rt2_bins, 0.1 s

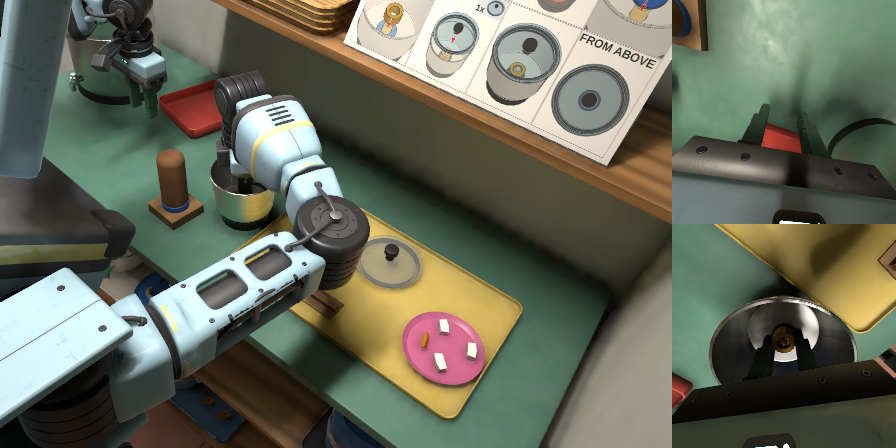R 543 -21 797, 1 -1 -100, -64 -77 0, 27. L 539 257 847, 0 0 -100, 0 100 0, 40. Base. Camera 9 -576 1505, 59 38 -71, 63 -77 12

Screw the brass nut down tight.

0 128 128 128 128 128 84 215 128 128 128 128 128 128 163 128 128 128
